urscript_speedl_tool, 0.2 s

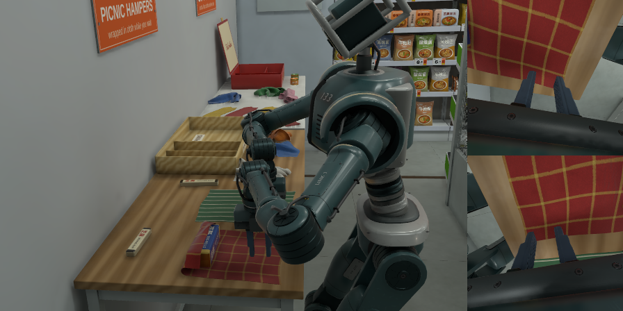R 68 642 1248, 4 100 -2, -99 5 14, 30. L 39 642 1083, 4 100 0, 99 -4 -14, 30. Base. Camera 706, -1 34 94, 100 4 0

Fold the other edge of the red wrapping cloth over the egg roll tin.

speedl(in_tool([-0.002, -0.084, 0.087, -0.08, -0.02, 0.00]), a=5) # right
rq_move(185) # right
speedl(in_tool([-0.003, 0.082, 0.087, 0.10, 0.00, 0.00]), a=5) # left
rq_move(185) # left
set_base([0.000, 0.000, 0.00])
